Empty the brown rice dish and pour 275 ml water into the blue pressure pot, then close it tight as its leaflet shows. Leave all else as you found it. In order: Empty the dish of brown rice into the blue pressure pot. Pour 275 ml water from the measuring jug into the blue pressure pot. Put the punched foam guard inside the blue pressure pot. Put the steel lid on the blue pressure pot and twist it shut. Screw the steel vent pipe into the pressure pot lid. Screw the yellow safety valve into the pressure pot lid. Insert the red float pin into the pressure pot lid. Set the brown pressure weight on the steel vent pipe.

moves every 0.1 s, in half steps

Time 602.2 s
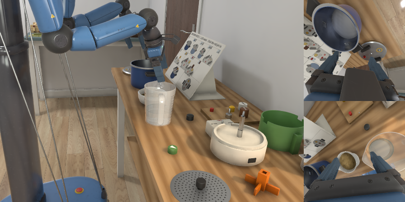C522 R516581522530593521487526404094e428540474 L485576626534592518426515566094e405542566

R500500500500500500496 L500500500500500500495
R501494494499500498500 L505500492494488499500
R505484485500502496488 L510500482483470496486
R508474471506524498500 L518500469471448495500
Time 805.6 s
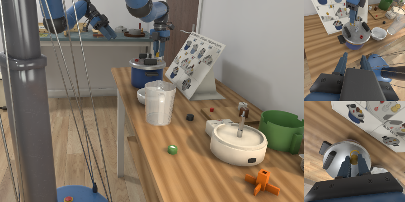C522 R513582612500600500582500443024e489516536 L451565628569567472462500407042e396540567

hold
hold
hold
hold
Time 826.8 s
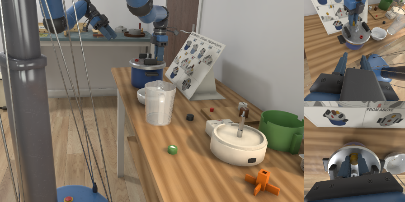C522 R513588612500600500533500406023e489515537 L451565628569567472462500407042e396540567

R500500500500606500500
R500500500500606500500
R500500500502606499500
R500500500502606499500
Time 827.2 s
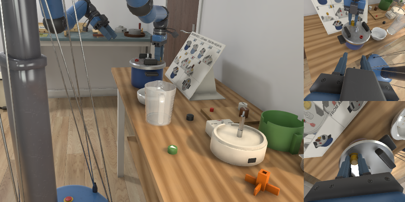C522 R513588612500600500454500411023e489514537 L451565628569567472462500407042e396540567

R499500498500606500500
R499500498502606499500
R499500498502606499500
R499500498502606499500
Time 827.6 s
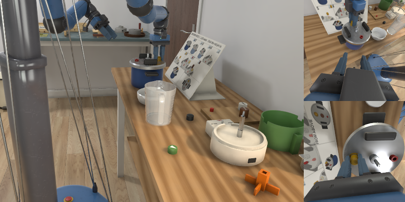C522 R513588612500600500404500471023e489515537 L452565628569567472462500407042e396540567

R499500498502606499500
R499500498502606499500
R499500498500606500500
R499500498500606500500
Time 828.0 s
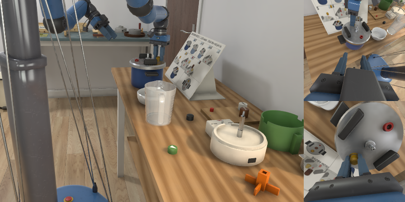C522 R513588612500600500413500550023e490514537 L452565628569567472462500407042e396540567

R499500498500606500500
R499500498500606500500
R499500498500606500500
R499500498500606500500
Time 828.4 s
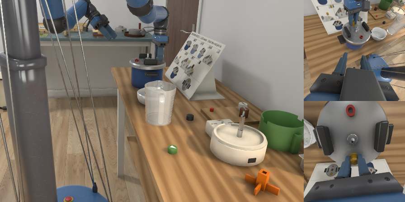C522 R513588612500600500476500597023e490515537 L451565628569567472462500407042e396540567

R499500498500606500500
R499500498500606500500
R499500498500606500500
R499500498500598500500
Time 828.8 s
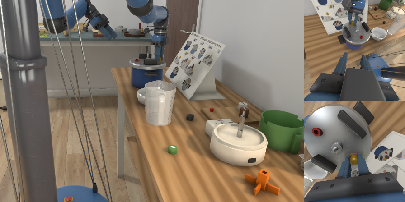C522 R513588612500600500554500584023e490515537 L451565628569567472462500407042e396540567

R499500498500560500500
R500500500500522500500
hold
hold
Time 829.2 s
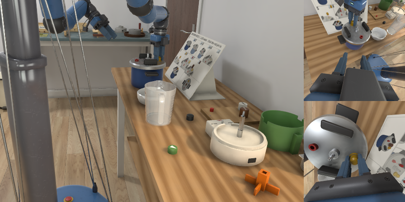C522 R513588612500600500575500567023e490514537 L451565628569567472462500407042e396540567

hold
R499500498500544500500
R499500498500588500500
R500500500500604500500
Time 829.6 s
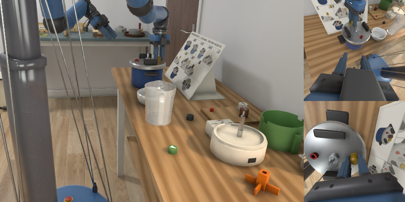C522 R513588612500600500592500539023e490515537 L451565628569567472462500407042e396540567

R500500500500598500511
R500500500502562499500
hold
hold
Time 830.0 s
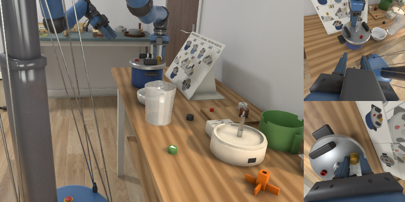C522 R513588612500600500600500492034e489515537 L451565628569567472462500407042e396540567

R500500500500492500500
R499500498500456500500
R499498498500418500500
R500498500499402498500
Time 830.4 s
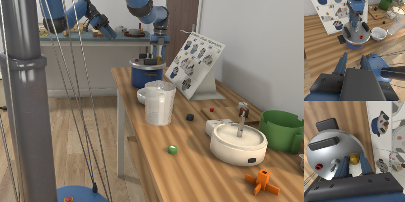C522 R513588612500600500597500525034e489515536 L451565628569567472462500407042e396540567

R500498500499398498500
R500500500500396500500
R500500500498396501500
R500500500498398501500
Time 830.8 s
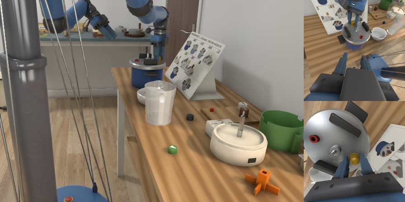C522 R513588612500600500551500586034e489515537 L451565628569567472462500407042e396540567

R500498500500398500500
R500498500500398500500
R499500498500398500500
R499500498500396500500
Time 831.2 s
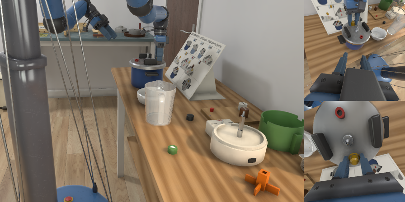C522 R513588612500600500476500597034e489515537 L451565628569567472462500407042e396540567

R500500500500396500500
R500500500500398500500
R500500500500398500500
R500498500499398498500
